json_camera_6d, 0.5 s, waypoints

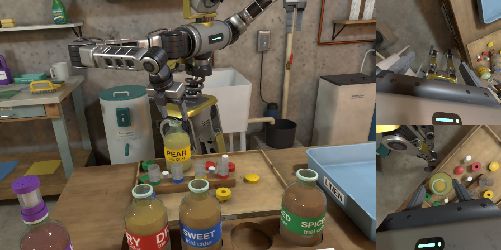R -43 -33 935, 24 71 66, 88 13 -46, 67. L 408 -370 1099, 5 92 38, -57 34 -74, 110. Base. Camera 529, -5 -92 -38
{"right": {"position": [-0.043, -0.033, 0.935], "rotation": [0.418, -0.689, 0.592, 0.877, 0.135, -0.462], "gripper": 0.067}, "left": {"position": [0.408, -0.370, 1.099], "rotation": [0.817, 0.179, -0.548, -0.574, 0.343, -0.744], "gripper": 0.110}, "base": [0.000, 0.000, 0.000]}

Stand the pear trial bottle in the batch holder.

{"right": {"position": [-0.041, -0.002, 0.945], "rotation": [0.418, -0.690, 0.592, 0.877, 0.135, -0.461], "gripper": 0.067}, "left": {"position": [0.408, -0.369, 1.099], "rotation": [0.817, 0.179, -0.548, -0.574, 0.343, -0.744], "gripper": 0.110}, "base": [0.000, 0.000, 0.000]}
